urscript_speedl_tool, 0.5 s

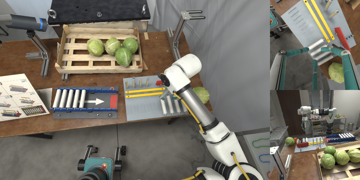R 208 678 274, 3 100 2, 83 -3 56, 47, tips 0 -30 200, 26 15 200, -26 15 200. Base. Camera 868, 3 91 41, 100 -3 0

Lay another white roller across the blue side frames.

speedl(in_tool([-0.016, 0.019, 0.179, 0.06, -0.02, 0.67]), a=5)
rq_move(186)
set_thumb([0.000, 0.000, 0.000])
set_index([0.000, 0.000, 0.000])
set_middle([0.000, 0.000, 0.000])
set_base([0.000, 0.000, 0.000])
